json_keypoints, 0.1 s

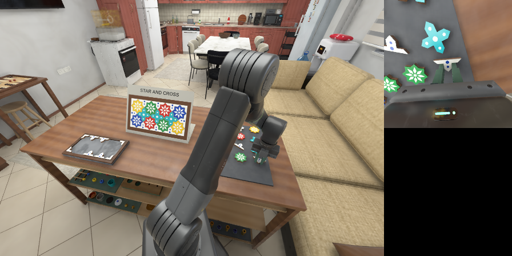R 296 -452 24, 0 0 -100, -67 -75 0, 18. Base. Camera -86 -20 633, 75 -16 -64, -21 -98 0
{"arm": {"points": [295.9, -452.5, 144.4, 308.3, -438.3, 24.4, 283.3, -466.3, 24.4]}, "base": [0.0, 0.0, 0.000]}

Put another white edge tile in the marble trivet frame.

{"arm": {"points": [298.2, -447.9, 167.6, 307.7, -437.0, 47.6, 288.7, -458.4, 47.6]}, "base": [0.0, -0.1, 0.000]}
